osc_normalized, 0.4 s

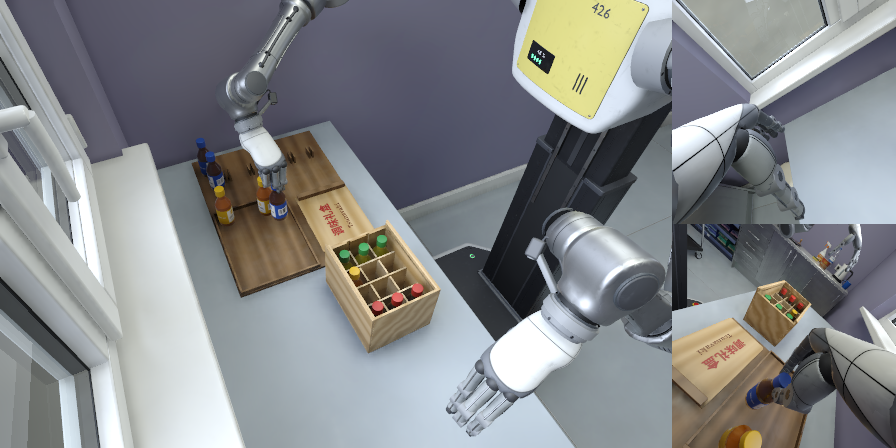R 648 -251 169, 0 0 -100, -15 99 0, 8, tips 16 33 134, 16 68 135, 7 48 73, -11 44 64. L 567 410 332, 0 0 -100, -98 -17 0, 104, tips 9 10 133, 25 -112 135, 7 -113 135, -11 -113 131. Base. Camera 867 538 964, -28 -58 -76, -90 43 0

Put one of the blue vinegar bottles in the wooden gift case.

[-0.064, 0.299, 0.416, 0.002, 0.000, 0.104, 1.00, 0.000, 0.000, 0.000, 0.000, 0.000, 0.000, 0.001, 0.000, -0.022, 0.000, 0.001, -0.011, 0.000, 0.000, 0.000, 0.000, 0.000, 0.000, -1.00, 0.000, 0.000, 0.000, 0.000, 0.000, 0.000, 0.000, 0.000, 0.000, 0.000, 0.000, 0.000, 0.000, 0.000, 0.000]
